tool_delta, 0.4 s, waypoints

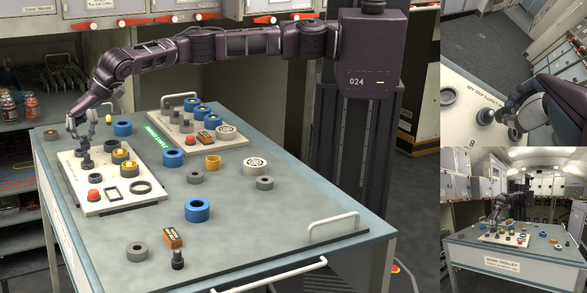R -336 533 1245, 0 100 0, -96 0 -29, 9, tips 13 27 104, 20 47 105, 5 49 105, -8 36 47, -18 35 43. Base. Camera 1438, 0 41 91, 100 0 0

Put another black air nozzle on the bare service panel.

R500500499500500500491t500508498i499496499m500496499r500500500l501500500 B445464500
